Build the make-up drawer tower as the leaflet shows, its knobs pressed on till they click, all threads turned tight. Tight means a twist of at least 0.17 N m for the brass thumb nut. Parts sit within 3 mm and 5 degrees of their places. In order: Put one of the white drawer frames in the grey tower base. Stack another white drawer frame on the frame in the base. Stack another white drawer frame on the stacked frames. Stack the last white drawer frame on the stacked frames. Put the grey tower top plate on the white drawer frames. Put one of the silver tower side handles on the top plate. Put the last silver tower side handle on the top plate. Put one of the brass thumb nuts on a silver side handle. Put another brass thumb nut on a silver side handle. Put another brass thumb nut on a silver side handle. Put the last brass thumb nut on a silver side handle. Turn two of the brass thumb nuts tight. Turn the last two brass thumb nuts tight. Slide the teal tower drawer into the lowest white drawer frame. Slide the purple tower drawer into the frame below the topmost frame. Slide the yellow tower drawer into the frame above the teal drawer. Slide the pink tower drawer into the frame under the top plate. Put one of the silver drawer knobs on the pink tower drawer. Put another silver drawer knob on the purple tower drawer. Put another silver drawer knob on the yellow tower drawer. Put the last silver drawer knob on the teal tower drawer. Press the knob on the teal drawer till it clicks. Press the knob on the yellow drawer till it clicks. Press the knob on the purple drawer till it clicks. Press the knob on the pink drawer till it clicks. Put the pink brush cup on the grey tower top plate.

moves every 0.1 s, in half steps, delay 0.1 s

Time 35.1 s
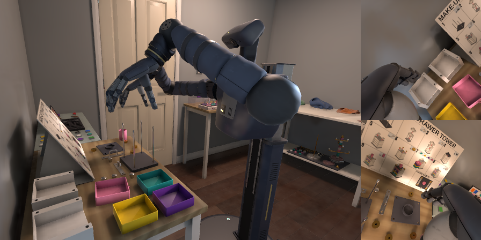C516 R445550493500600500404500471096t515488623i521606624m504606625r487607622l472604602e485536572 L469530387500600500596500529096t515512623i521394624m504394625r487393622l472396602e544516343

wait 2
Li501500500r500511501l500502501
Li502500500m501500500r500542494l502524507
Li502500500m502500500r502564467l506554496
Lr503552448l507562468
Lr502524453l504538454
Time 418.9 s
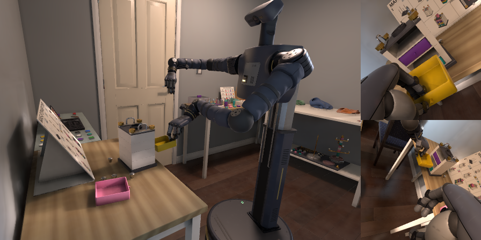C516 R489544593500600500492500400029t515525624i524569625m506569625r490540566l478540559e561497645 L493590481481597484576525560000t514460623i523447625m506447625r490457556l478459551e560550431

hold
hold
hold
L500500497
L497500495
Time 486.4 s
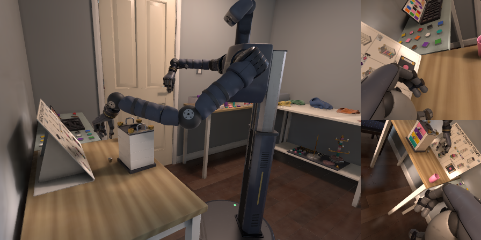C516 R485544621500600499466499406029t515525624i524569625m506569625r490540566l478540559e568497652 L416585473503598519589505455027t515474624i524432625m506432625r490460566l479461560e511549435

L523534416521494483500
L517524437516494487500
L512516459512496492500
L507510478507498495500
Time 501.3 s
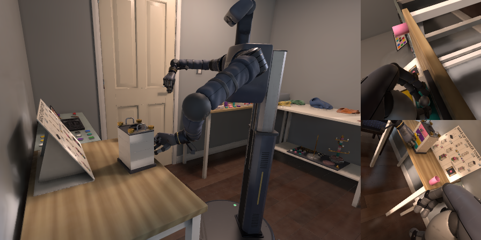C516 R484546616496600500470499405024t515528624i524567625m506566625r490540566l478540559e568497652 L469602467427541446560500420015t515470624i524439625m506440625r490457556l478458551e515534409

R499532418503476522500t500503500m500495500 L502500501t500504500i500495500m500493500r500501502l500501501
R497532413501474524500t500503500i500495500m500495500 L508500506t500503500r500500504l501503503
R499534412501474524500t500504500i500495500m500495500 L514496514t500495500i500504500m501504500r500503510l501503509
R500534413501474524500t500504500i500495500m500495500 L513486528501500498500t500495500i500504500m501504500
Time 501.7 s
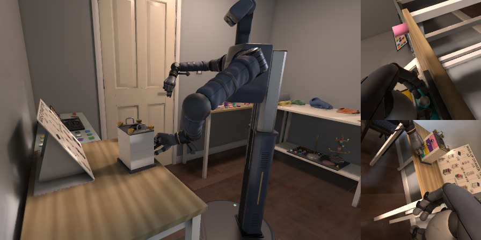C516 R483552599480598500488497401014t515532624i524562625m506560625r490540566l478540559e566498651 L470602468427541446560500420024t515473624i524434625m506434625r490457558l478459552e515534409

R500534413501474524500t500504500i499495500m500495500 L503470541507502495500t500495500i500505500m501505500e485492516
R499534415501474524500t500504500i499495500m500495500 L480450553515502491500t500496500i500505500m500505500e474474513
R499534415501474524500t500504500i500495500m500495500 L458432562520504488500e470462512
R499536415501474524500t500504500i500495500 L448424566521504486500t500497500i500505500m500505500e467456512
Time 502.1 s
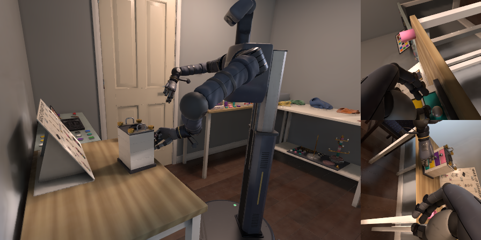C516 R482559581464593496507498400003t515536624i524556625m506554625r490540566l478540559e559501650 L470596476428546449559502419013t515468624i524440625m507439625r490460566l479461560e512532412

R496534415501474524500t500504500 L446422564521504486500t500496500i500505500m500505500
R499534415501474524500t500504500 L448424561521504486500i500505500m500505500
R499534415501474524500t500504499i499497499m500498499e443530478 L451430555522504485500t500496500i500505500m500505500
R499534415501472524500t501513495i498493497m500493496r500500498l501500499e442532474 L451440542524504483500t500496500i500504500m500504500
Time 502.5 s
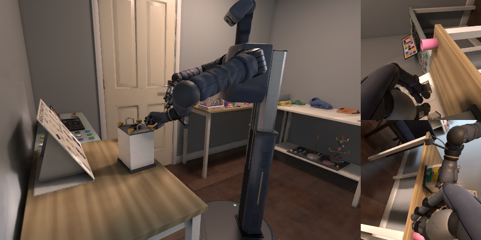C516 R481567562450586489526503404000t515540625i524551626m506551626r490540566l478540559e548508647 L459581490432560459557509419003t515463624i524446626m507446625r490460566l479461560e505523415

R496534415501472524500t501515494i498492497m499492496r500500497l501500497e441538468 L450450527527504483500t500496500
R499536415501474524500t500506498i499497499m500497499e442540464 L451464507527506483500t500496500
R499536415501474524500t500502499i500498499m499499499r500500497 L453476491529506483500t500498499i499502499m500502499
R499534415501474524500m500499499r500500497l500500498 L456484478531506481500t501493497i498504498m499504498r500500498l500499498
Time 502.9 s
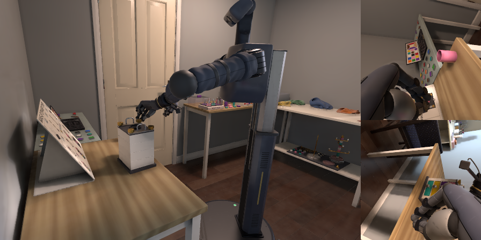C516 R480574544439576478544510411000t515543624i524550625m506549625r490540563l479540557e536516641 L449571497440575473556516419000t515460624i524449626m507449626r490460566l479461560e504515413

R496534415501474524500m500499499r500501498 L458492469532506479500t501493497r500500497l501500497
R496536415501474524500l500501498 L459496465532506479500t500496499i500502499m500502499r500500497l501500497e523476465
R495536417503474522500l500501499 L459500465533506478500r500500497l501500497e518472471
R498536416503474522500 L459500465533506478500e511468480
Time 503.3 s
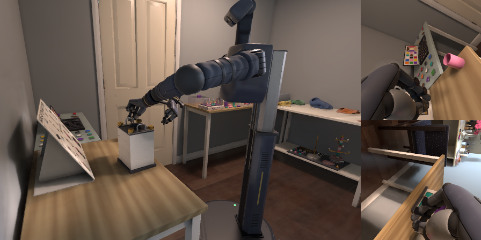C516 R479581525431565467558520421000t515541624i524550625m506550625r490541561l479540555e524525630 L440569492451587494556526422000t515459624i523450625m506450625r490460564l479461557e508511405

R497536418501474524500 L459500465532506479500i499502500r500499498l500499499e503460490
R497532421501476524500l500500501 L461498469531506481500l500499499e487438507
R497532426501478521500 L461500472531504481500
R496532425501476521500 L458498469531504481500e463412550
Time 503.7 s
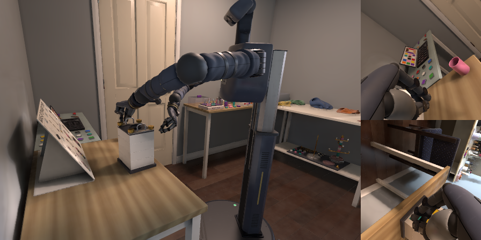C516 R478588507429553454567532433000t515541624i524550625m506550625r490541560l478541554e516533617 L432569486465592517558535426000t515459624i524450626m507450625r490459561l479460555e508501403

R494532421503474522500 L453494465531504481500e462436557
R495536417503474522500 L460500463531506481500e470478547
R495538417501474524500 L463506463532506479500e473516540
R496532422503476522500 L470510461529506480500e480538528
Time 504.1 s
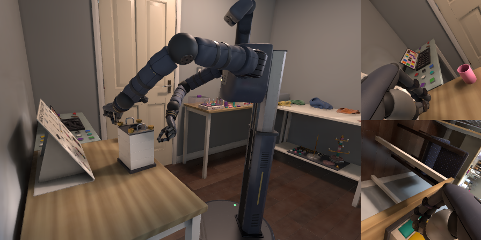C516 R477595490430542442572544446000t515541624i524550625m506550625r490541561l478541555e508538602 L423569480479590538561543433000t515459624i523450626m507450625r490459561l479460555e501489414

R495528432502480520500 L480518461524506483500e491554511
R497520449502484514500e488500460 L495528458518504487500e501562496
R498512468501490508500e484488462 L508536455515502491500e510562485
R500506484499496504500 L522546451509500495500e522560472
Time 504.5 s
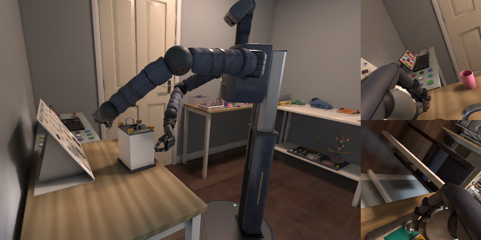C516 R476601475435533432572555458000t515541624i524550625m506550625r490541561l478541555e503539588 L419572472492584554564546438000t515459624i523450626m507450625r490459561l479460555e499499417

R499502494500498503500 L532554447e531560461
L539558444e534554461
L542558444500500500500
L544560445
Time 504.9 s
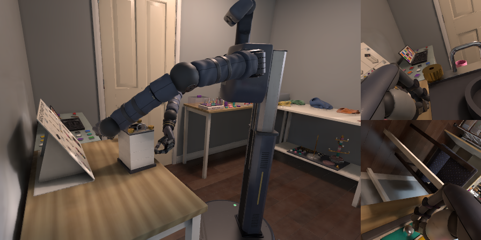C516 R476602472435532431572557460000t515541624i524550625m506550625r490541561l478541555e501537585 L425583461494581558565547440000t515459624i523450626m507450625r490459561l479460555e505511410

L544562445
L540556447
L536550455
L527538466
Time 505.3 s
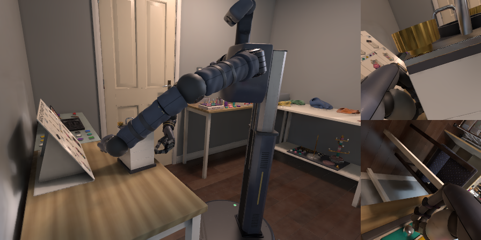C516 R476602473435532431572557460000t515541624i524550625m506550625r490541561l478541555e501537585 L434596449494581558565547440000t515459624i523450626m507450625r490459561l479460555e510519406

L517524478
L507510491
hold
hold
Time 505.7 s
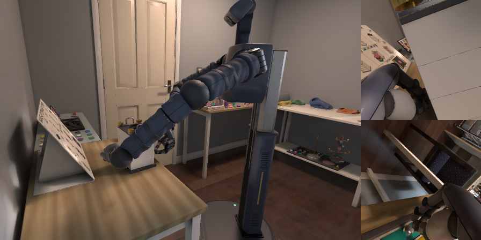C516 R476602473435532431572557460000t515541624i524550625m506550625r490541561l478541555e501537585 L438601443494581558565547440000t515459624i523450626m507450625r490459561l479460555e512523405

hold
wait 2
L500500503
hold
hold
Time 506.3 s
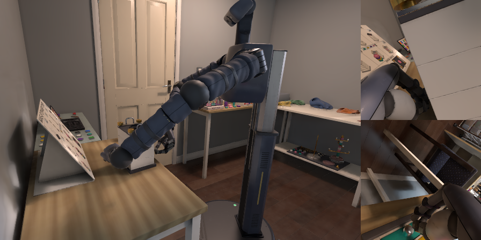C516 R476602473435532431572557460000t515541624i524550625m506550625r490541561l478541555e501537585 L438601444494581558565547440000t515459624i523450626m507450625r490459561l479460555e512523405

hold
Rt501503499i499499500
Rt517510497i503514503m500507503r500500502
Rt538523488i507549501m502538508r499499523l502497507
Rt545537474i505577484m500577497r496527554l497506535
Rt531544462i503574470m498584482r492580550l487543548
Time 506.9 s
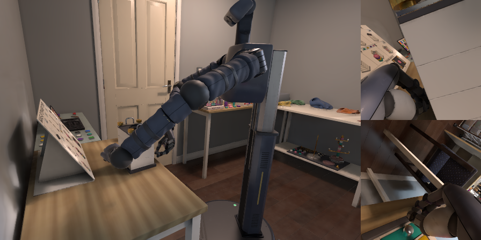C516 R476602473435532431572557460007t543555619i529581629m508572632r490538574l480538559e501537585 L438601444494581558565547440000t515459624i523450626m507450625r490459561l479460555e512523405

Rt503544460i497544474m496560475r493599517l478579525
Rt494528472i496517486r496574487l483571500
Rt495510490i496504495l492539486
Rt500496504i494487511m499492505r500508493l498510493
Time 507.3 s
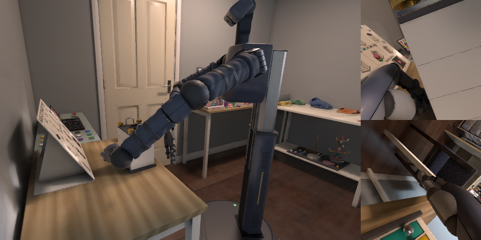C516 R476602473435532431572557460026t559602574i527640601m504647609r483636606l460613594e501537585 L438601444494581558565547440000t515459624i523450626m507450625r490459561l479460555e512523405

Rt497483512i490456526m499445517r501473514l501490507
Rt486470513i492423525m501407493r505422509l509453513
Rt474459506i496424512m502413460r507405472l517426488
Rt470459495i499453500m502452454r506433452l516437463
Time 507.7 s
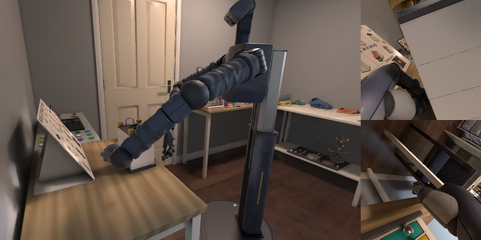C516 R476602473435532431572557460000t550581588i517584629m505571617r486585619l463586605e501537585 L438601444494581558565547440000t515459624i523450626m507450625r490459561l479460555e512523405

Rt478472493i500483497r503476456l514470459
Rt486484494i500496499l506495479
Rt494495497i500497499m500499494r500500493l501500492
R497500498t498498499l500500496
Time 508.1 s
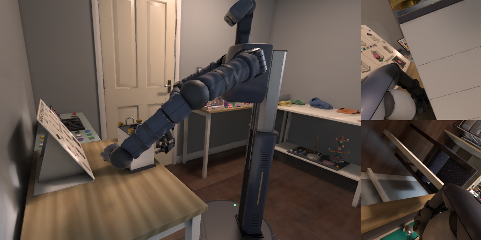C516 R476602473435532431572557460000t523546582i517551626m506544579r490540568l478538564e501537585 L438601444494581558565547440000t515459624i523450626m507450625r490459561l479460555e512523405

R488500490498498499500t498499499i500497499 L504500501500498500500
R478500485 L507500501
R476498486e481472472 L509500502
R483500486e492488481 L509500505
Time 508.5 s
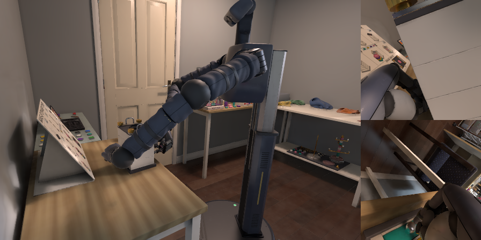C516 R473602470436532430572556460000t521545581i517548625m506543574r490540566l478538560e498533581 L439602444494581558566547441000t515459624i523450626m507450625r490459561l479460555e513523404

R488498490e497498488 L508500506
R489498494e499500489 L507498508
R486498492e502504491 L508500506
R483498489e502506488 L511500509
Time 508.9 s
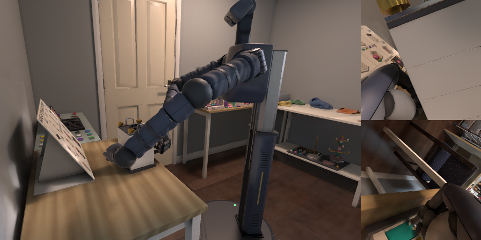C516 R471602469437532430573556460000t521545581i517549625m506543574r490540566l478538560e497531578 L440601445493582557566547441000t515459624i523451625m507450625r490459561l479460555e514522403

R478498485e503510487 L514502511
R474498484e504512488 L514502514
Re503510487 L514502514
R473496486i500502501
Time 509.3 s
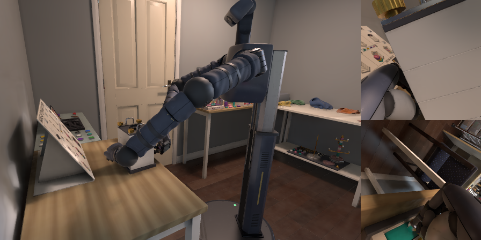C516 R471602468438533429574556461000t521544581i517546624m506543574r490540566l478538560e498533578 L441601445492582556566547442000t515459624i522450625m507450625r490459561l479460555e515521401

hold
hold
R482498491i500503501e504508495 L508504512
R488498496e506512502 L502502507
R496498499e508514506 L498502503
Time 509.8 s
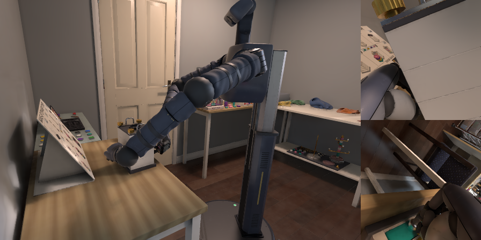C516 R471602469437533429573556461000t521544580i517547624m506543574r490540566l478538560e498533578 L441601445492582557566547442000t515459624i522450625m507450625r490459561l479460555e515521402

R502498504e508514512 L494500498
R509498507i499502501 L492484494
R514494511 L492466494
R511474509i499500500 L495456496
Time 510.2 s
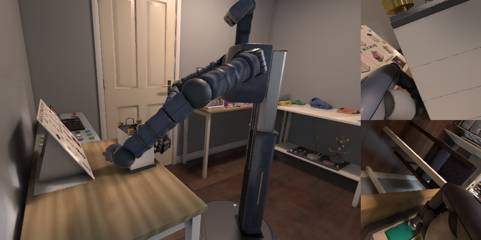C516 R471601469436532430572556460000t521544581i517549625m506543574r490540566l478538560e500536581 L439600444494581558566547441000t515459624i523450625m507450625r490459561l479460555e514521403

R506458505i500499500 L501460498
R503456500 L500474500
R498468499
R492482494i500499500 L503500502
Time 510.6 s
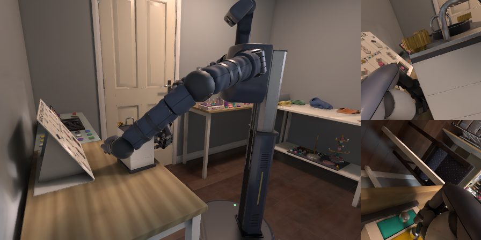C516 R473595470436532430572557460000t521544581i517549625m506543574r490540566l478538560e500535584 L439592444494581558566547441000t515459624i523450625m507450625r490459561l479460555e515516399

R488492490 L506500505
R488498490 L508500506
R489500491 L508500506
R488500493 L508500506
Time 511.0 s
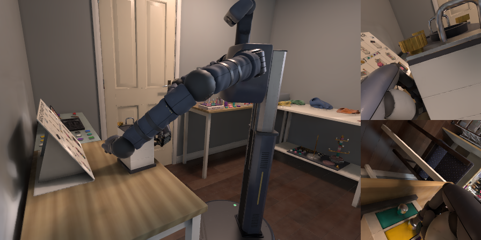C516 R471592469436532430572556460000t521544581i517547624m506543574r490540566l478538560e499533583 L440593445494581558566547441000t515459624i523450625m507450625r490459561l479460555e515515399

R483500489 L509500507
R479500488 L512500510
R476500486i500502501 L514502514
hold
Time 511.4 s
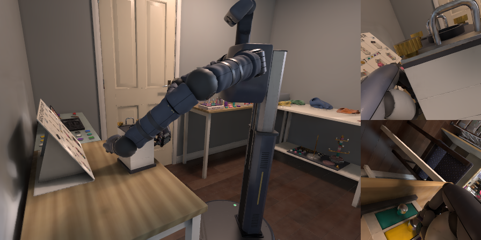C516 R471592468437533429573556461000t521544580i518546624m506543574r490540566l478538560e498532582 L440592445492582557566547441000t515459624i523450625m507450625r490459561l479460555e517514397

hold
Ri499504501
hold
hold
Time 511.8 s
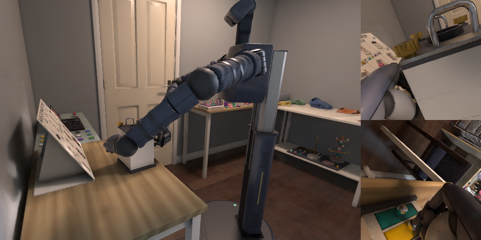C516 R471592468437533429573556461000t521544581i518546624m506543574r490540566l478538560e498531581 L441592445492582556566547442000t515459624i522451625m507450625r490459561l479460555e517514397

R481498492i499505502 L508504509
R487498497i499506502 L502504507
R496500499 L498504503
R505500504i500503501 L496500499
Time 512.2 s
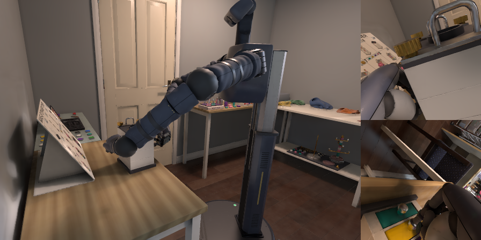C516 R471592469437532429573556461000t521544581i517549625m506543574r490540566l478538560e498532582 L440592445493582557566547441000t515459624i523451625m507450625r490459561l479460555e516515397

R509498507i499504501 L494484495
R514492511i500498499 L492464494
R511474509i500496499 L495454496
R506458505i501496499 L500458500
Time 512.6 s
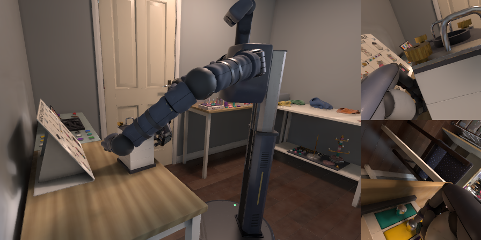C516 R472591470436532430572556460000t521544581i517551625m506543574r490540566l478538560e499533585 L439589444494581558566547441000t515459624i523450625m507450625r490459561l479460555e516513397

R502456501i501497499 L500474500
R498468499i500499500 L500492500
R492484494 L503500502
R488494490 L506500505
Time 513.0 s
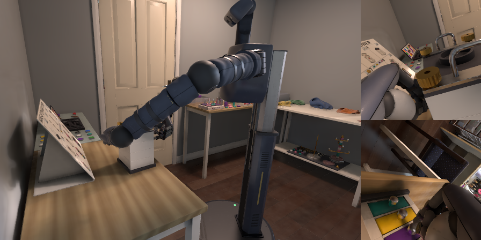C516 R473583470436532430572557460000t521544581i518547624m506543574r490540566l478538560e498530587 L439583444494581558566547441000t515459624i523450625m507450625r490459561l479460555e517509395

R488498490 L508498506
R489500491 L508498506
R491500493 L508500506
R486500492 L511500509
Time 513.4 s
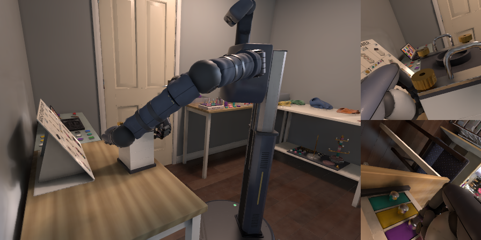C516 R471583469437532430572556460000t521544581i517548624m506543574r490540566l478538560e497528585 L440583445493582557566547441000t515459624i523450625m507450625r490459561l479460555e518508394

R482500488 L514502511
R477500487 L514502514
R477498487 L514502514
Ri500502501
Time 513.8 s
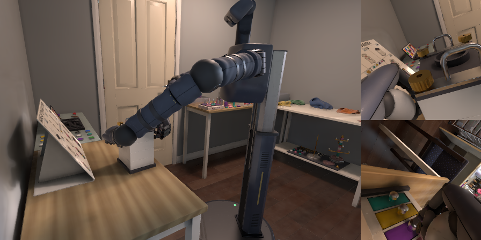C516 R471583468437533429573556461000t521544581i517546624m506543574r490540566l478538560e497528584 L440583445492582557566547442000t515459624i522450625m507450625r490459561l479460555e519508394

hold
hold
hold
R478500490i500501500 L519502518
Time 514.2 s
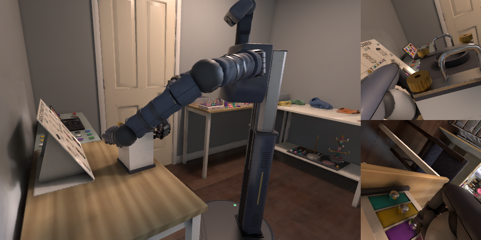C516 R470583468437533429573556461000t521544581i517548625m506543574r490540566l478538560e496527583 L440583444491582556567547442000t514459624i522450625m507450625r490459561l479460555e519508393

R476500488 L521502519
Ri499502501 Li501502499
Ri499503501 L519502521
R476500491
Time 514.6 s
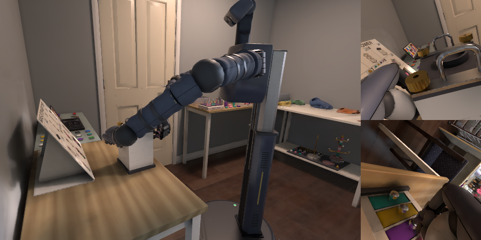C516 R470583467438533429573556461000t521544580i517547624m506543574r490540566l478538560e496527583 L440583444491582556567547442000t515459624i522449626m507450625r490459561l479460555e520508393

hold
hold
R475502490 L521504522
R473502489
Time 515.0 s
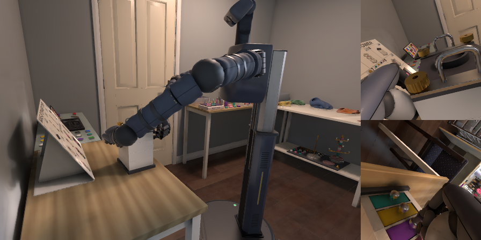C516 R470582467438533429573556461000t521544581i517550625m506543574r490540566l478538560e496527583 L440583444491582556567547442000t515459624i522449625m507450625r490459561l479460555e520508393

Ri500499500 L522504523
hold
hold
Ri500497499
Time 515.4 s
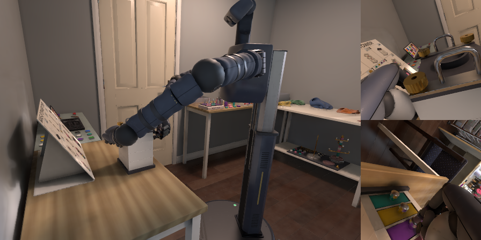C516 R470582467438533429574555461000t521544581i517551625m506543574r490540566l478538560e496527583 L440583444490582556567547442000t515459624i522449626m507450625r490459561l479460555e520508393

Ri501496499
hold
R475504496i501495498 L517504521
R482502501i501495498 L510504516
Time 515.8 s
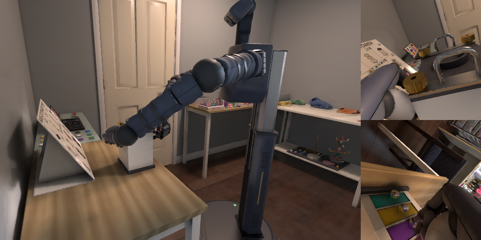C516 R470582467438533429574555461000t521544581i517551625m506543574r490540566l478538560e496527583 L440583444490582556567547442000t515459624i522449626m507450625r490459561l479460555e520508393

R491502505 L503504510
R497502510i501495498 L498504503
R504500514 L493494499501506498500
R513496513i500497499 L491478498501506498500
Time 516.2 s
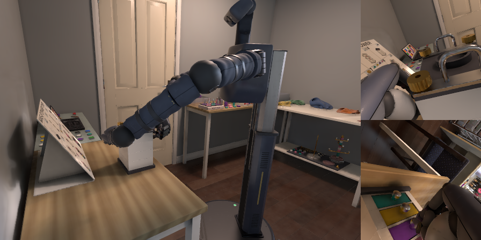C516 R470583468437532430572556460000t521544580i518545623m506543574r490540566l478538560e497528584 L439583444493581558566547441000t515459624i523450625m507450625r490459561l479460555e518509394

R516486505500502500500i500502501 L491460495500508500500
R514466496502506501500i499504501 L497456498500508500500
R512456492502510501500i500502501 L498462499500508500500
R508460493500508500500i500502501
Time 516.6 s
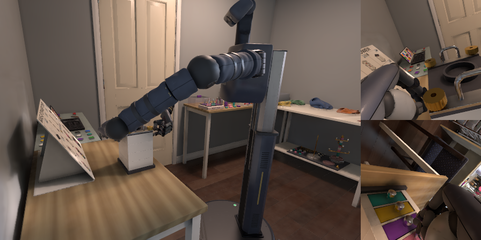C516 R473578469434532432571557458000t521544580i518546624m506543574r490540566l478538560e497529586 L438575444497581558563547438000t515459624i524450625m507450625r490459561l479460555e517505395

R499474494500506500500 L502496501
R491488493 L503500505
R488498490 L506500505
R488500490 L509500505
